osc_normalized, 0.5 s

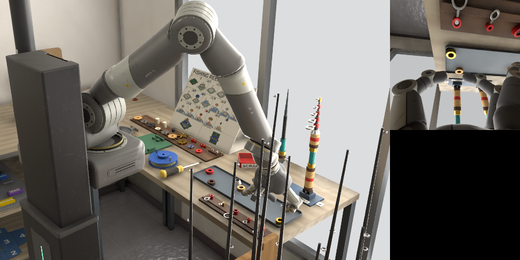R 475 -362 72, 46 1 -89, 1 100 2, 32, tips 0 -29 158, 30 123 159, 0 26 160, -30 122 159. Base. Camera -603 -1043 856, 65 65 -39, 71 -70 1

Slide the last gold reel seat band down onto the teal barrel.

[-0.045, -0.043, -0.153, -0.004, 0.008, 0.016, 0.58, 0.000, 0.000, 0.000, 0.000, 0.000, 0.000, 0.000, 0.000, 0.000, 0.000, 0.000, 0.000, 0.000, 0.000, 0.000]
